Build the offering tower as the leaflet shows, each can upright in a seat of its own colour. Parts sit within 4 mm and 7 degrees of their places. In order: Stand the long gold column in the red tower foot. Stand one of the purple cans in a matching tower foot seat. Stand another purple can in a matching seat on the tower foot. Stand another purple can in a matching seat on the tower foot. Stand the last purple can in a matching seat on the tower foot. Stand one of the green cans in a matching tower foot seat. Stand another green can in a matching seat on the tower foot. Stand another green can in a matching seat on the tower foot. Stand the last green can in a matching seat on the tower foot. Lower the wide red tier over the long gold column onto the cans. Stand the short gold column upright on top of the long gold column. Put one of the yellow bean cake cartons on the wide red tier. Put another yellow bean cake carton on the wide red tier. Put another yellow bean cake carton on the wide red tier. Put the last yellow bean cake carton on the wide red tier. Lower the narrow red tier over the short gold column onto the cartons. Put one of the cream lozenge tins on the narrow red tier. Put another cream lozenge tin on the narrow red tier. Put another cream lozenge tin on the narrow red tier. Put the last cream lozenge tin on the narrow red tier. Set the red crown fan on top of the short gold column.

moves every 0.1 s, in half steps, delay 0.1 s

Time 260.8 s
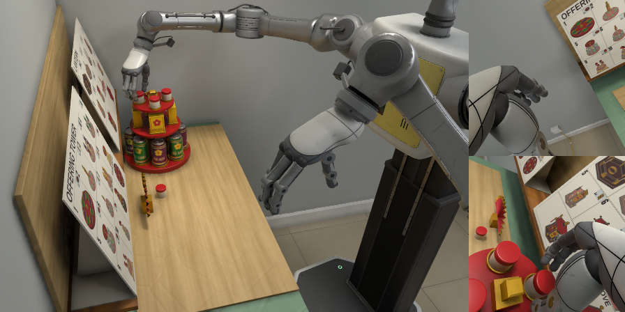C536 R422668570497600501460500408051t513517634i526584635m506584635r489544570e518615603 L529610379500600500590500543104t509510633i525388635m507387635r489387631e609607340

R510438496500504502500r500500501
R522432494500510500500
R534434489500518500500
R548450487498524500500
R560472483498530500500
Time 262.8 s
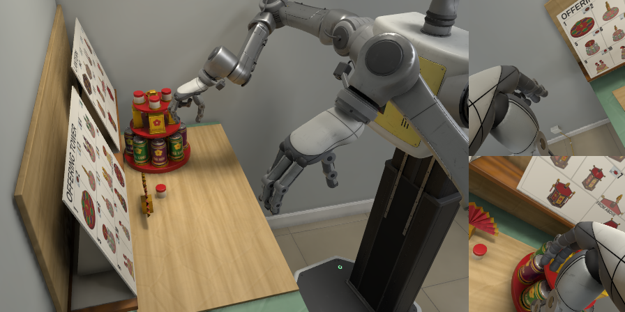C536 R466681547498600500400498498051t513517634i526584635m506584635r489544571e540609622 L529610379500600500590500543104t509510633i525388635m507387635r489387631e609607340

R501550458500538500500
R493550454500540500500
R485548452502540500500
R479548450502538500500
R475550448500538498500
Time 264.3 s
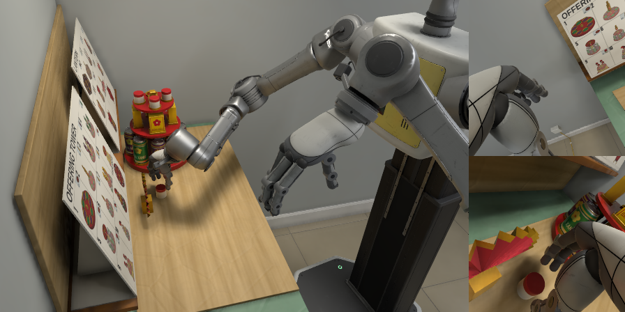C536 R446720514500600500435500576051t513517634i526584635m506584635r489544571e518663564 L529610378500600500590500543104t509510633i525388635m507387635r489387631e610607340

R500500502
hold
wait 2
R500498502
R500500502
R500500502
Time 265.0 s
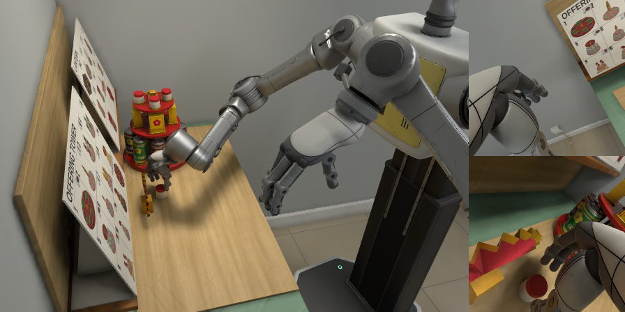C536 R445721514499600500435499576051t513517634i526584635m506584635r489544571e518663563 L529610378500600500590500543104t509510633i525388635m507387635r489387631e610607340

hold
hold
R504508502
R506518502t500502500i500499500m501498500
R504524502500500498500t501505500i500496500m501495500
R502520500
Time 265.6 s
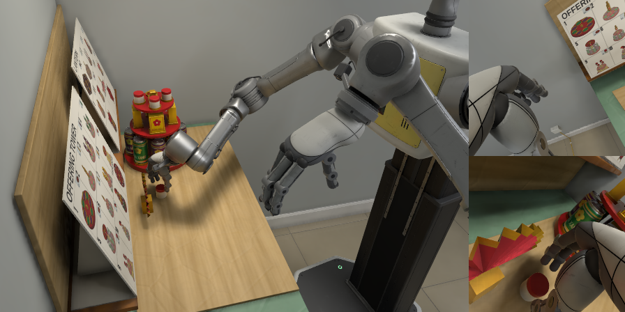C536 R445724514499600500435499576051t513517634i526584635m506584635r489544571e519664563 L529610378500600500590500543104t509510633i525388635m507387635r489387631e610607340

R502512500t501504500i500496500m500495500
Rt500503500i500496500m500495500
Rt500503500i500496500m500495500
Rt500503500i500496500m500495500
Rt500503500i500496500m500495500
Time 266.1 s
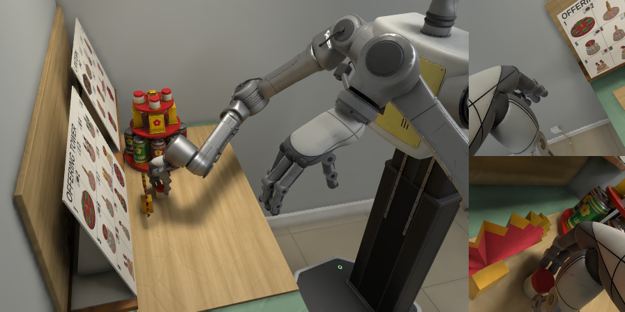C536 R445727514500600500435500576037t514523634i525578635m507576635r489544571e519664562 L529610378500600500590500543104t509510633i525388635m507387635r489387631e610607340

Rt500503500m500495500
Rt500503500i500496500m500495500
Rt500499501m500499500
Rt500499500i500497500
Ri500496500
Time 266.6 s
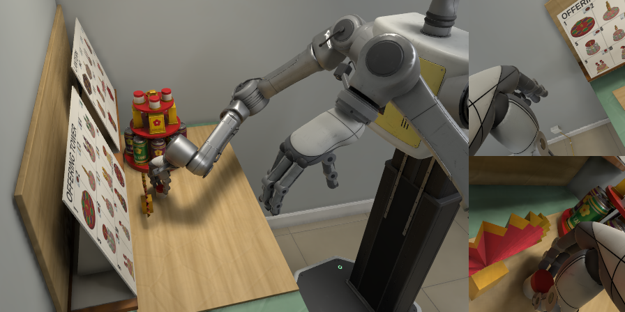C536 R445727514500600500435500576030t514525634i525572635m507571636r489544571e519664562 L529610378500600500590500543104t509510633i525388635m507387635r489387631e610607340

hold
Rt500502500i500501501m500499500
R502496502t501509499i500499500m499496499r500500499
R502484502t501512498i499498499m499495498r500500497
R502470502t501511498i499496498
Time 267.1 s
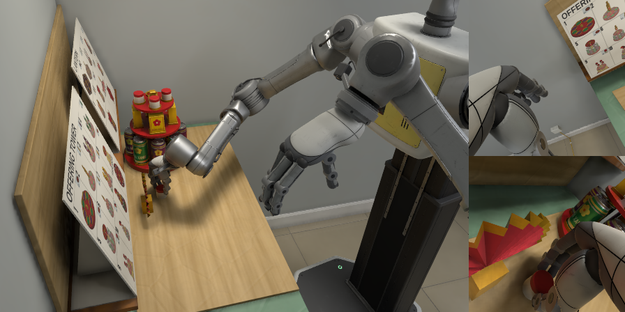C536 R445727514500600500435500576029t514525634i526571636m507570636r489544571e519664562 L529610378500600500590500543104t509510633i525388635m507387635r489387631e610607340

R502448500t501511497i499494498m500494497r500500497e486482508
R502430500t501513497i499493498m500493497r500500497e482476512
R502410504t501514496r500500497e480472514
R500398508t501516496i499492498m500492497r500500497e480466514
R498388514500496500500t501518496i499491498m500491497r500501497e478460520
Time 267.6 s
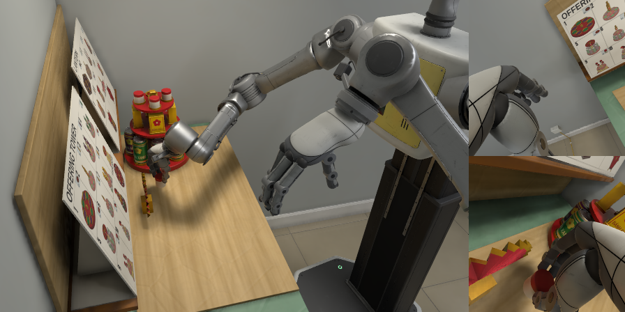C536 R445712514500600500435500576027t515527634i525571635m507569635r489544566e516660566 L529610378500600500590500543104t509510633i525388635m507387635r489387631e609607340

R498386520500494500500t501519496r500501497e478456524
R497388530500490498500t501519495r500501497e481454532
R493392540500488498500t501518495i499491497e483448538
R491398550500484498500t500518495r500501498e489444548
R487402560500482500500t500518495e495442556
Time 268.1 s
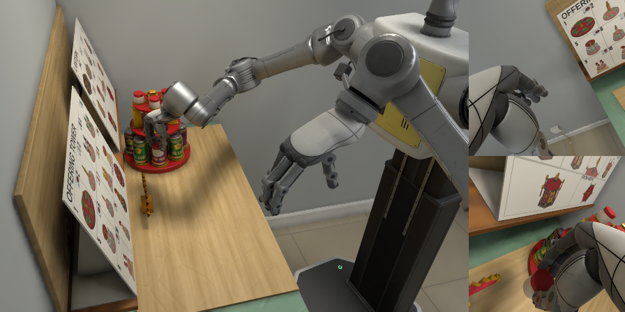C536 R444684520500600500430500571026t515528634i526570635m507570635r489545562e512649575 L529610378500600500590500543104t509510633i525388635m507387635r489387631e610607340

R487410570500478500500t500518495r500501499e505440566
R486416578500476500500t500518495
R484424586500474500500t500518495
R482434590500472500500t500518495
R482442596500470500500t500518495
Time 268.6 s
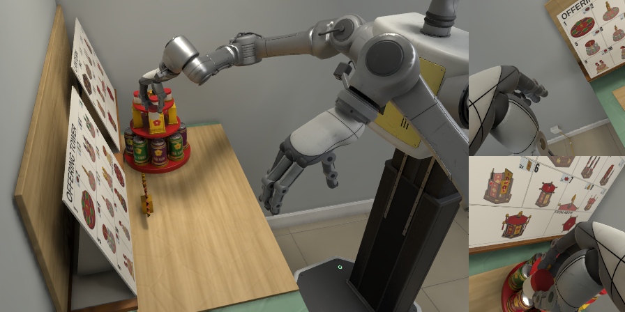C536 R440661539500600500417500555026t515527634i526570635m507570635r489546560e515633594 L529610379500600500590500543104t509510633i525388635m507387635r489387631e610607340

R482448598500468500500t500518495
R480456602500468500500t500518495e551434571
R480464604500468502500t500518495e553438563
R480478604498468502500t500518495
R482498600498468502500t500518495
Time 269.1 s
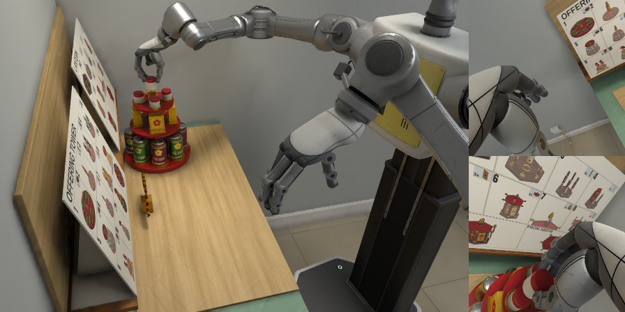C536 R434649565500600500404500529026t515527634i526570635m507569635r489546560e528616613 L529610379500600500590500543104t509510633i525388635m507387635r489387631e610607340

R484526584500474502500t500518495
R489546564500480502500t500518495
R495558538500488500500t500518495
R498558520t500518495
R502548506500498502500t500518495
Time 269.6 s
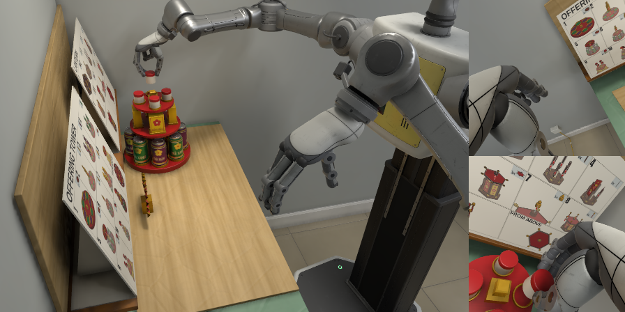C536 R430657585500600499400500507026t515527634i526570635m507569635r489546560e537614620 L529610379500600500590500543104t509510633i525388635m507387635r489387631e610607340

R504536502t500518495
R504518500t500518495
R504504498t500518495
Rt500518495
Rt500518495
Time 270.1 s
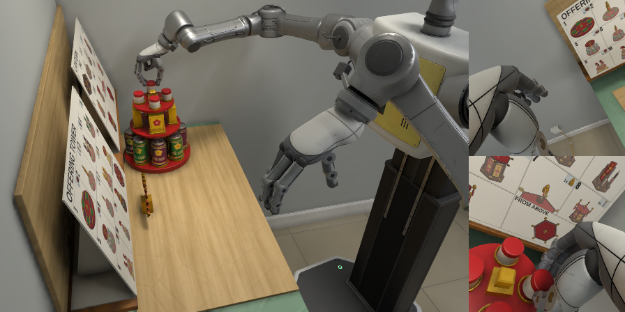C536 R430665586500600499400500506026t515527634i526570635m507569635r489546560e538618619 L529610379500600500590500543104t509510633i525388635m507387635r489387631e610607340

Rt499518495
Rt499518495
R504496498t499518495
R504494498t499518495
R504494498t499518495
Rt499518495
Rt499518495
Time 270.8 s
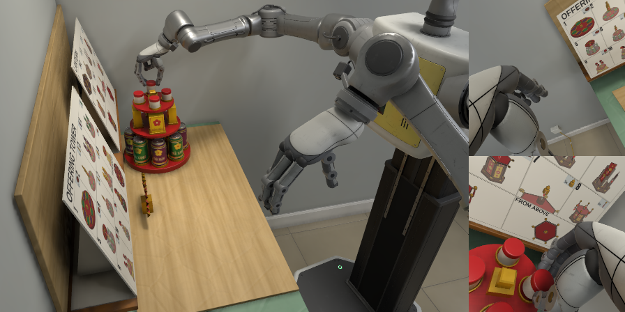C536 R430665585500600499400500506026t515527634i526570635m507569635r489546560e538618619 L529610379500600500590500543104t509510633i525388635m507387635r489387631e610607340

Rt499518495
R504498500502500500500t499518495i498491497
R502500500t499518495
R502502500502500500500t499518495
R502506500502500500500t499518495
R502508500t499518495
R502508498t499518495
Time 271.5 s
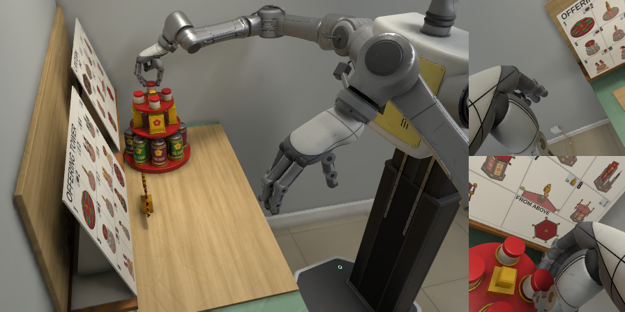C536 R430666585500600501400500506026t515527634i525570635m507569635r489546560e538619619 L529610379500600500590500543104t509510633i525388635m507387635r489387631e610607340

R504506498t499518495
R504504500t499518495
R504502500t499509498i499495499m500496499
Rt500501500i500500501m500499500
R504500498t500499500i500501500m500501500
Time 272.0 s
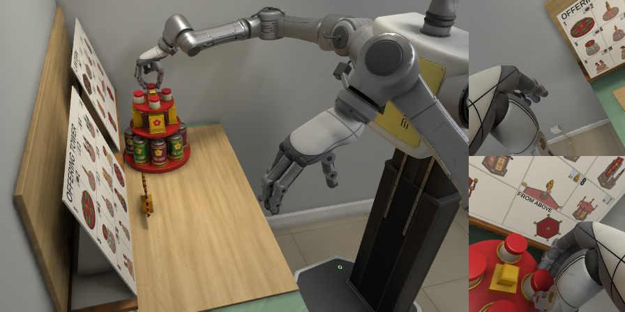C536 R429668586500600501400500506027t515527634i525570635m507569635r489546560e538620619 L529610379500600500590500543104t509510633i525388635m507387635r489387631e610607340

hold
Rt500500499i500501499m500501499
Rt500499500i500501500m500501500
Rt499496500i500505500m500506500r500500501
Rt499492500i500509500m500512500r500498505
Rt499491500i500511500m500512500r500499506
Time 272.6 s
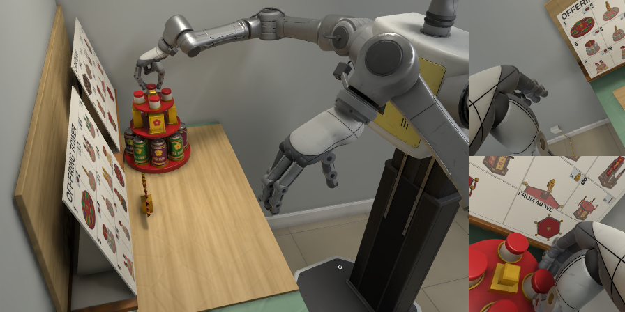C536 R430669585500600501400500506033t514524634i526573635m507573635r489546560e538620619 L529610379500600500590500543104t509510633i525388635m507387635r489387631e610607340

Rt499495500r500499506
Rr500499506
hold
R502488500r500499503
R504476500
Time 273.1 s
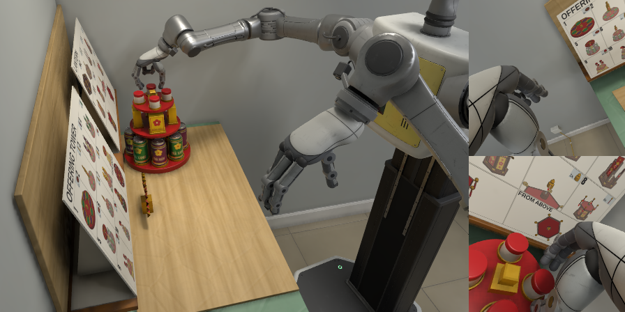C536 R430669585500600501400500506052t513516634i526584635m507585635r489544570e538620619 L529610379500600500590500543104t509510633i525388635m507387635r489387631e610607340

R504460492r500500501
R506448482
R509446464500496504500t501504500i500497500m500497500
R513456438498492506500t501507500i500494500m500493500
R514472416498490506500t502510500i500491500m500490500
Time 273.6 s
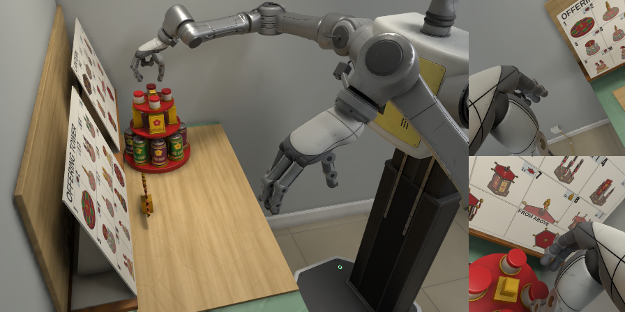C536 R430658580498600501400498505048t513518634i526583635m507583635r489544571e537616619 L529610379500600500590500543104t509510633i525388635m507387635r489387631e610607340

R516492400498490508500t500502500i500500501m500499500
R518510394498488510500t500508499i500497500m500497499r500500499
R518520394496488510500t500501500i500499500m500498500r500500501
R518526396496488508500t501503500i500494500m500495500r500500501
R518532396498488508500t500499500i500499500m500501500
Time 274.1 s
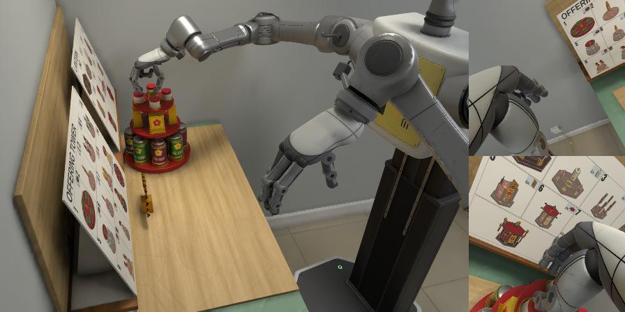C536 R433659554490600499401490495033t515527634i526576635m507575635r489544571e532624614 L529610379500600500590500543104t509510633i525388635m507387635r489387631e609607340

R518534398498488510500t500508498i500496499m500497499r500500498
R518536396498488510500t500500501i500498500m500499500r500500499
R516538398498488510500t500499500i500499500m500500501e477558448
R516542400498488510500t500506499i499496499m500497499r500500499e479558444
R516546402498490510500t500500501i500500501m500499500r500500501e483560440
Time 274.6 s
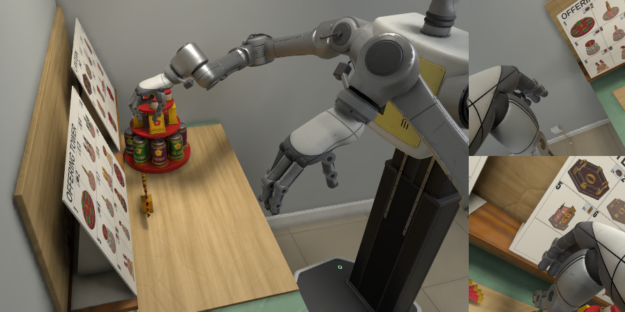C536 R436669526482598497403482485029t515528634i526573635m507574635r489544571e526639602 L529610379500600500590500543104t509510633i525388635m507387635r489387631e609607340

R518550404498490508500t500504500i500499500m500498500r500499500
R516556410498490508500t499496501i501502501m500501501r500500501
R514564416498490508500i500501500
R513570430498492508500
R511570452500494506500t500499500
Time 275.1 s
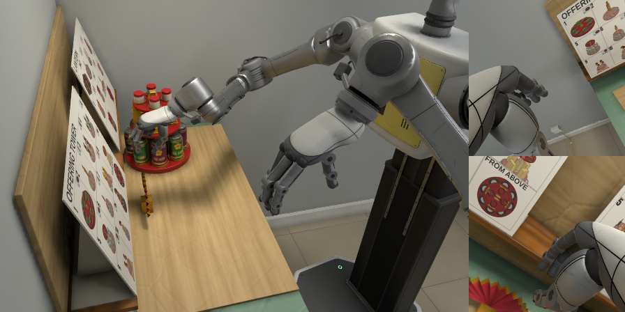C536 R439684502476597494406475476027t515529634i526572636m507573635r489543571e524654587 L529610378500600500590500543104t509510633i525388635m507387635r489387631e609607340

R507560474
R504546490498498502500
R502528498
R502512500
hold
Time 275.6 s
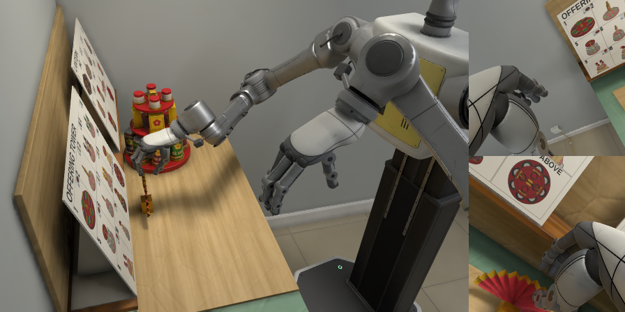C536 R440697497474596493407473474028t515529634i525573636m507573635r489544571e527663580 L529610378500600500590500543104t509510633i525388635m507387635r489387631e609607340

R502498502
hold
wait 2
R502498504
hold
hold
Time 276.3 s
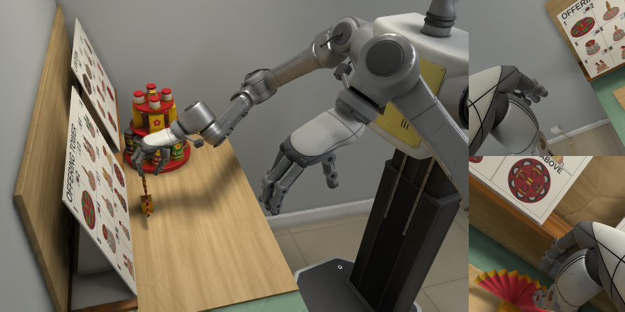C536 R440697497474596493407473474028t515529634i525573636m507573635r489544571e527664581 L529610378500600500590500543104t509510633i525388635m507387635r489387631e610607340

hold
R496512498e496500492
R492528494e498506486
R490540494e500514480
R488544496t500502500i500498500m500498500e504518478
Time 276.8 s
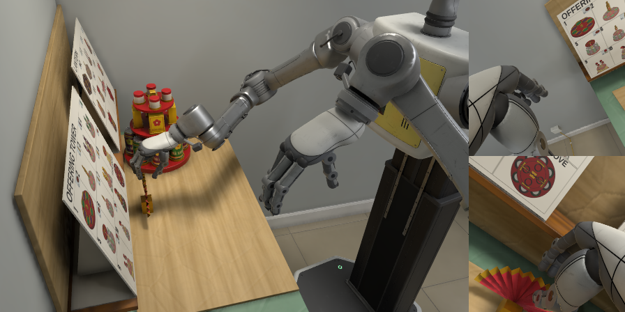C536 R439701496474596493407473474028t515529634i525573636m507573635r489544571e527664580 L529610378500600500590500543104t509510633i525388635m507387635r489387631e610607340

R488538496t501505500i500494500m500495500e504514480
R492528498
R498514500t501504500i500494500m500495500
R502504500t501504500i500494500m500495500
Rt501504500i500494500m500495500
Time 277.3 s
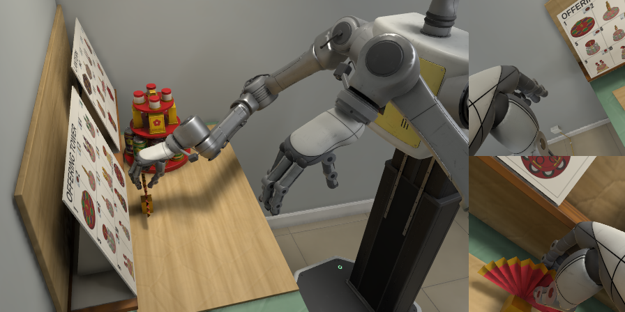C536 R436709496474596493407473474018t516533634i525567636m507568635r489544571e528667576 L529610378500600500590500543104t509510633i525388635m507387635r489387631e610607340

Rt501504500i500494500m500495500
Rt501504500i500494500m500495500
Rt500499500i500498499m500495500
Rt500503499i499497499m500498499
Rt501512496i499494497m499496497r500500498
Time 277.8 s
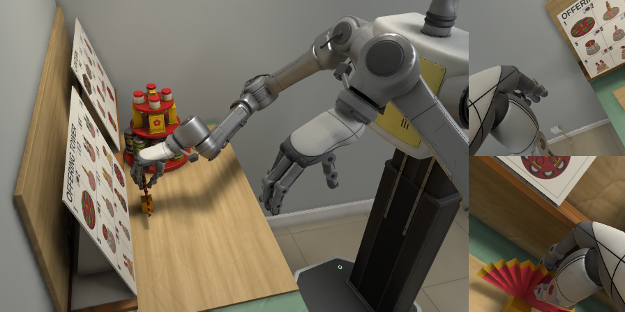C536 R436709496474596493407473474008t516536635i526560636m507560636r489544571e528667576 L529610378500600500590500543104t509510633i525388635m507387635r489387631e610607340

Rt502520493i498491497m499494496r500500497
Rt502521493i498490496m499492496r500500497
Rt502520493r500500497
Rt502519493i498489496r500500497
Rt502519493r500500497
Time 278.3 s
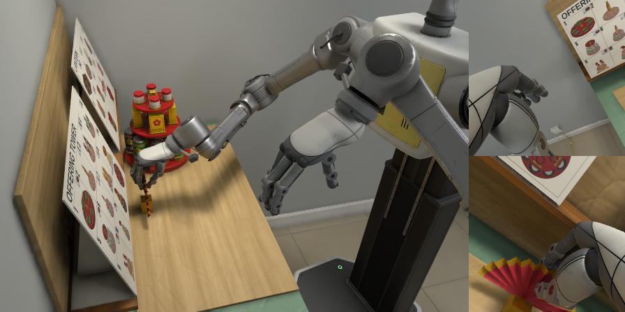C536 R436709496474596493407473474005t517539634i526560636m506560635r489544567e528667576 L529610378500600500590500543104t509510633i525388635m507387635r489387631e610607340

R502486500t501519493r500500497
R502474502t501519493r500501497
R508464504t501519493r500501497
R518458506t501519493r500501497
R528444511t501519493i497490496r500501498
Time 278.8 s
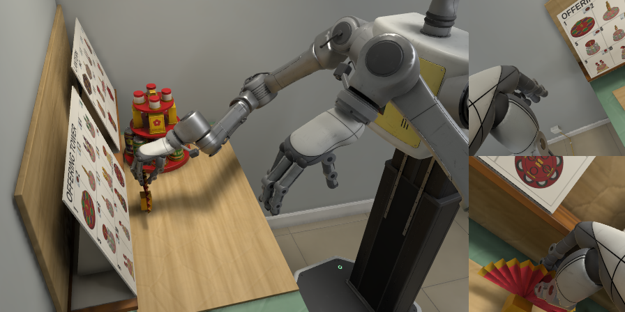C536 R437704496474596493407473474005t517538634i526559636m506560635r489545563e528666577 L529610378500600500590500543104t509510633i525388635m507387635r489387631e610607340

R536430519t501519493
R541416527t501519493r500502499e493462544
R539406535t501519493e491452550
R533400545t501519493e491444554
R527402553t501519493
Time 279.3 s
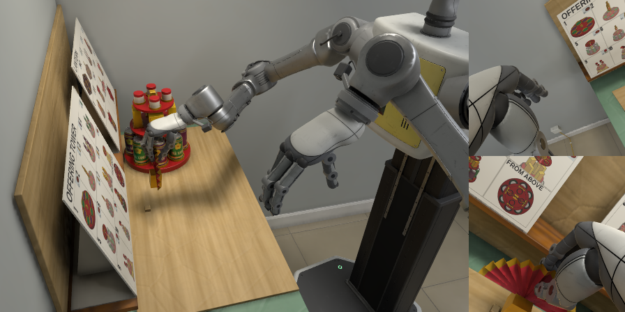C536 R446683503473596493407472474005t517538634i525559636m506560635r489547560e528658588 L529610378500600500590500543104t509510633i525388635m507387635r489387631e610607340

R517404562502500496500t501519493
R509408568t501519493
R501410574t501519493
R496416580500500498500t501519493
R488422584t501519493e519410560
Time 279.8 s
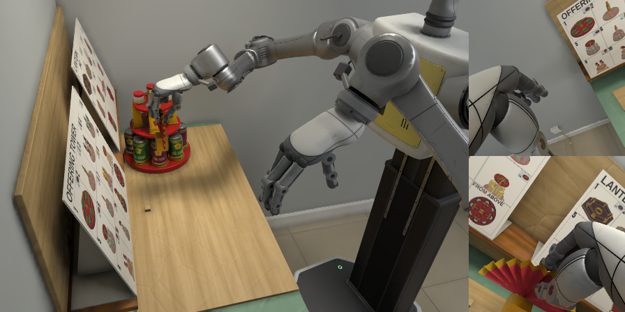C536 R449660520474596493407474474005t517538634i525559636m506560635r489547560e529641604 L529610378500600500590500543104t509510633i525388635m507387635r489387631e609607340

R482428584502500498500t501519493e521410554
R478430586502500496500t501519493
R474434589t501519493
R472436591t500519493
R472440593502500498500t500519493
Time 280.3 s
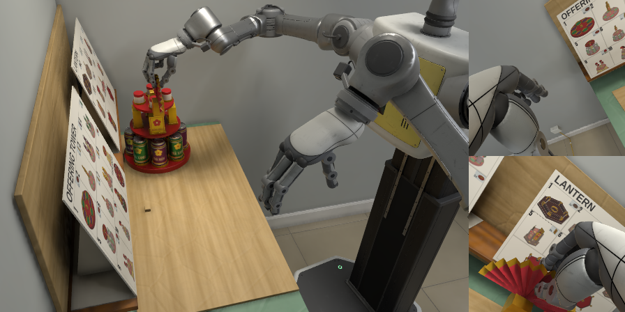C536 R443642543477597493407476474005t517538634i525559636m506560635r489547560e536618618 L529610379500600500590500543104t509510633i525388635m507387635r489387631e610607340

R472444595t500519493
R472450595t500519493
R476466588502502498500t500519493
R477484576t500519493
R483508556t500519493
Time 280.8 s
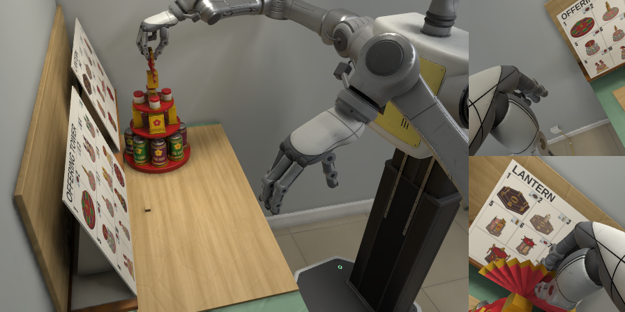C536 R436631567479598494406478474005t517538634i525559636m506560635r489547560e543603624 L529610379500600500590500543104t509510633i525388635m507387635r489387631e610607340

R491526538t500519493
R498534518t500519493m500493497
R502530506t500519493
R504518500500500500500t500519493
Rt500519493
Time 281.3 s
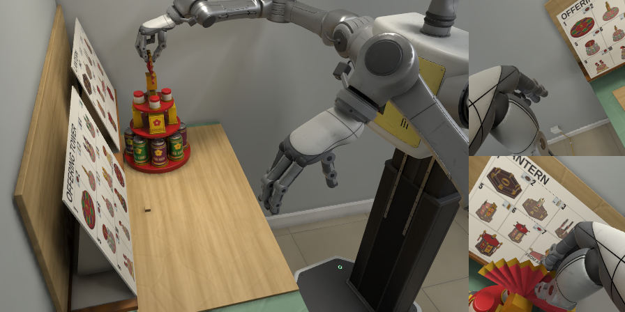C536 R433638574479598494406478474005t517538634i525559636m507560635r489547560e545606625 L529610379500600500590500543104t509510633i525388635m507387635r489387631e609607340

Rt500519493
Rt500519493
Rt500519493
Rt499519493
R506496498t499519493
Rt499519493
Rt499519493
Rt499519493
Rt499519493
Rt499519493
R504498498t499519493
R502500498t499519493
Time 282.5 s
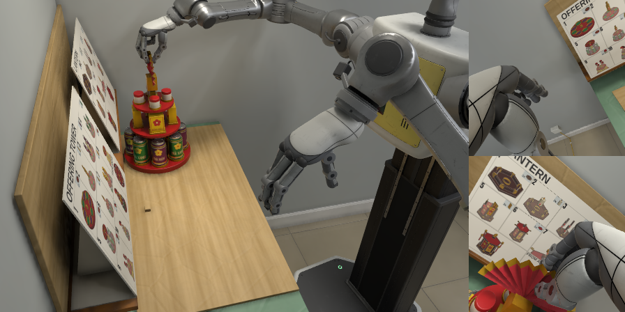C536 R433638574479598494406478474005t517538634i525559636m507560635r489547560e545607625 L529610379500600500590500543104t509510633i525388635m507387635r489387631e609607340

R502502498500502498500t499519493
R502504498t499519493
R502504498500502498500t499519493
R504506500t499519493
R504506500t499519493
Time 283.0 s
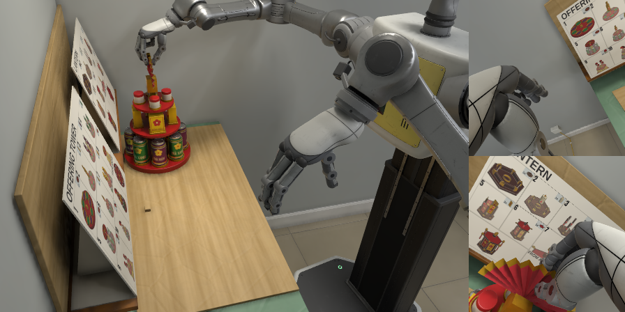C536 R433640573481598494405480475005t517538634i525559636m507560635r489547560e544607625 L529610379500600500590500543104t509510633i525388635m507387635r489387631e609607340

R504508500t499519493
R504508500t499519493
R504508500t499519493
R504508498t499519493
R504506498t499519493
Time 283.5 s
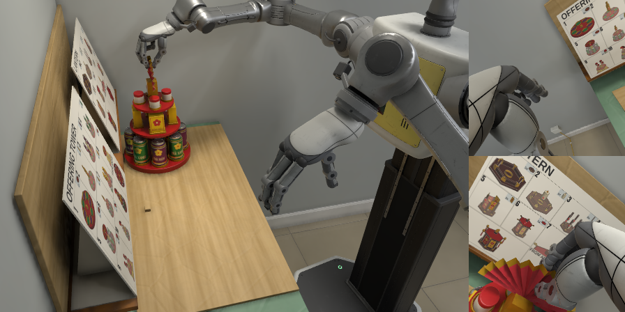C536 R433643573481598494405480475005t517538634i525559636m507560635r489547560e545609625 L529610379500600500590500543104t509510633i525388635m507387635r489387631e609607340

R504506498t499519493
R504508500t499519493
R504506500t499519493
R504504500t499519493
Rt499510497i499495498m500497498
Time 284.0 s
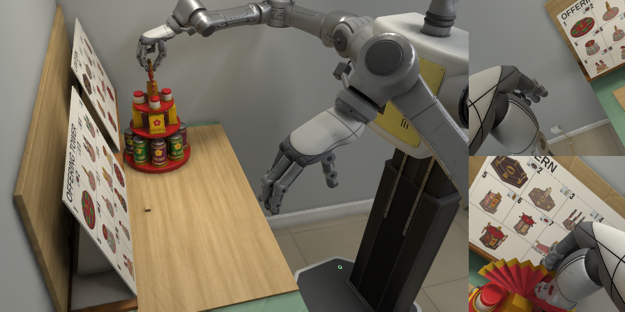C536 R433645573481598494405480475005t517538634i525559636m507560635r489547560e545611625 L529610379500600500590500543104t509510633i525388635m507387635r489387631e609607340

R504500500t500501500i500499500m500499500
Rt500499500i500501500m500501500
hold
Rt500500499i500501500m500501500
Rt500499500i500501500m500501500
Rt499495500i500505500m500506500
R504498498t499492500i500511500m500509500r500498505
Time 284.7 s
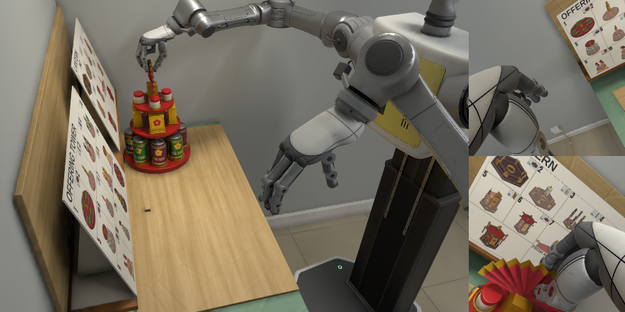C536 R433646573481598494405480475010t516536634i526561636m507562635r489547560e545611625 L529610379500600500590500543104t509510633i525388635m507387635r489387631e609607340

Rt499492500i500511500m500509500
Rt499496500r500499506
Rt500499500r500499506
R504490500r500499505
R504478500r500499504
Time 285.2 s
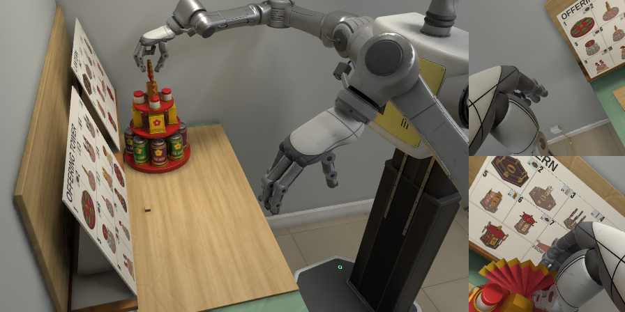C536 R433646573481598494405480475028t515528634i526573636m507572635r489545567e545611625 L529610379500600500590500543104t509510633i525388635m507387635r489387631e609607340

R506464500
R508452500
R518444502
R532438507
R552448513
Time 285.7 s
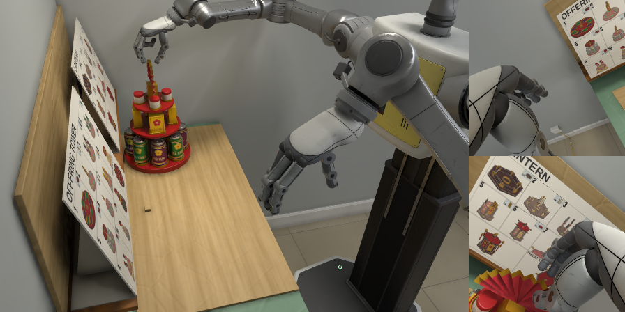C536 R434637574481598494405480475028t515528634i526573636m507572635r489544571e546606625 L529610379500600500590500543104t509510633i525388635m507387635r489387631e610607340

R572466519
R586490522
R597508526
R599526526
R597538526
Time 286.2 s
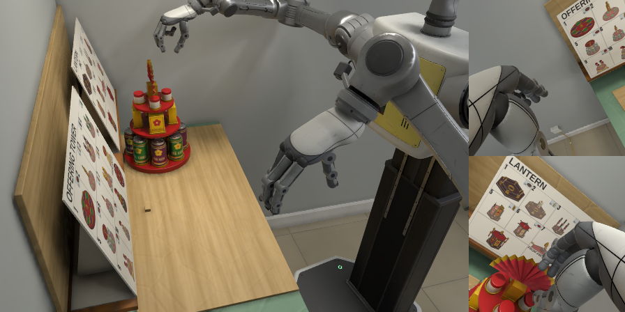C536 R453631578480598494405479475028t515528634i526573636m507572635r489544571e560614631 L529610379500600500590500543104t509510633i525388635m507387635r489387631e610607340

R582544520
R564550515
R540548509
R520542504500500498500
R508528502
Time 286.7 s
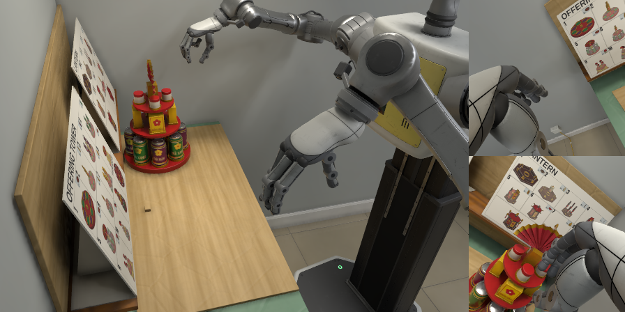C536 R471642583480598494405479475028t515528634i526573636m507572635r489544571e578628633 L529610379500600500590500543104t509510633i525388635m507387635r489387631e609607340

hold
hold
hold
hold
hold
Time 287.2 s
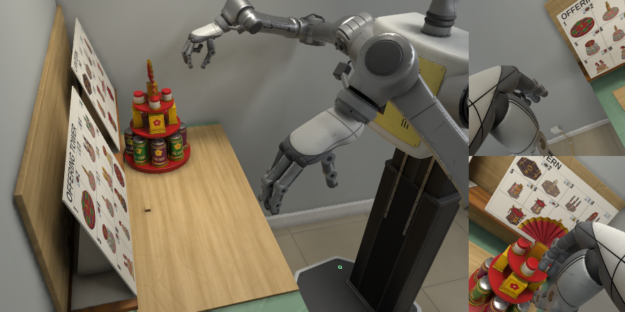C536 R472646584481598494405480475028t515528634i526573636m507572635r489544571e580630632 L529610379500600500590500543104t509510633i525388635m507387635r489387631e609607340

hold
hold
hold
hold
hold
